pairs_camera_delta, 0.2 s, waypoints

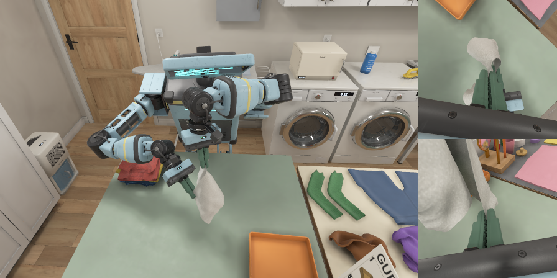R -55 201 856, 58 79 -20, -75 42 -51, 2. L -15 78 752, 8 88 48, -93 23 -28, 2. Base. Camera 869, -1 -78 -62

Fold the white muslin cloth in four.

R: position x=-4 y=+0 z=+0 rotation rx=+0.9 ry=-1.8 rz=-0.5 grip=-2 | L: position x=+4 y=+0 z=+1 rotation rx=+0.1 ry=+6.7 rz=+5.4 grip=-1 | base forward=+0 left=+0 turn_left=+0.0
